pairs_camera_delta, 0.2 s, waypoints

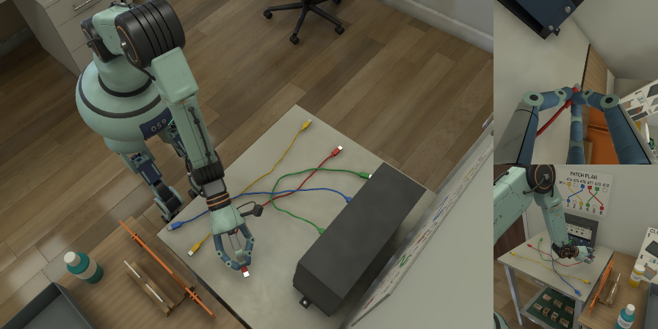R -11 244 952, 35 94 4, -73 30 -62, 4, tips 0 -14 145, 1 1 140, -12 8 145. Base. Camera 1016, -5 -51 -86

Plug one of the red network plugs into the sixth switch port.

position x=+37 y=-10 z=+4 rotation rx=-1.4 ry=-4.5 rz=-8.8 grip=+4 thumb thumb_x=+0 thumb_y=+21 thumb_z=-13 index index_x=-12 index_y=-7 index_z=-10 middle middle_x=+23 middle_y=-20 middle_z=-20 | base forward=+0 left=+0 turn_left=+0.0
